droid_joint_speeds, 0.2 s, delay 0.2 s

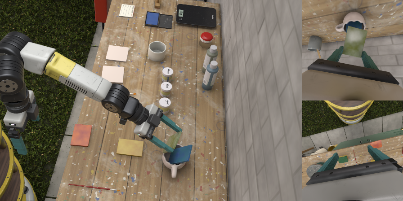R joints -17 8 0 94 -9 80 19, 506 -85 295, 0 0 -100, 0 100 0, 110. L joints -10 52 -3 61 -17 15 -5, 954 41 166, 80 -12 -59, 29 93 22, 69. Camera 861 -637 1211, 0 63 -78, 99 10 7

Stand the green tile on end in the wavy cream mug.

[0.00, 0.00, 0.00, 0.00, 0.00, 0.00, 0.00, 0.00, 0.13, 0.07, 0.11, 0.06, 0.17, -0.41, 0.16, 0.45]
